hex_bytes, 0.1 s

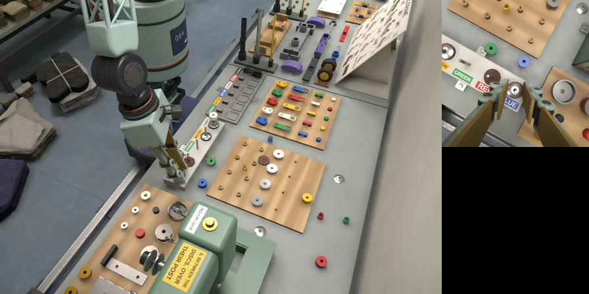R -121 753 558, 26 96 -2, -6 -1 -100, 30. Base. Camera 1590, 0 76 65, 100 0 0

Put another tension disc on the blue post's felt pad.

800800800800800800C5C800800800
